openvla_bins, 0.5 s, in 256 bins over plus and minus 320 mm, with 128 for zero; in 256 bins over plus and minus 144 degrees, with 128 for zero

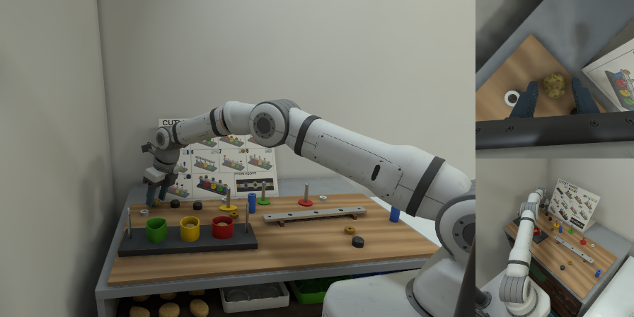R -264 131 1045, -30 86 41, 49 -23 84, 47. Base. Camera 469, 3 -96 -29

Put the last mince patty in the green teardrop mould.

128 125 126 128 128 128 70 128 128 128
